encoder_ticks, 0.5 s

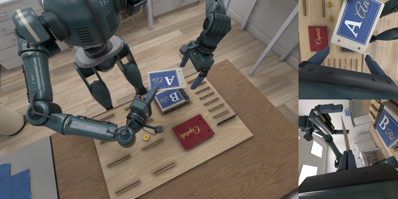R joints 68 23 -77 67 -19 74 -4, 464 40 188, -45 90 -1, 1 -1 -100, 3. L joints 114 44 -114 90 124 -76 107, 490 185 186, -8 -30 -95, -93 37 -4, 110. Torso joints 387. Base. Camera 750 -141 700, -45 23 -86, 58 81 -8
2826,2314,1168,2815,1832,2889,1999,3,3348,2546,749,3070,3457,1186,3260,110,387,0,0,2048

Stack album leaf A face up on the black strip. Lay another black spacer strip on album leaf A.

2827,2314,1168,2815,1833,2888,1999,0,3414,2445,701,3091,3347,1143,3301,110,387,0,0,2048
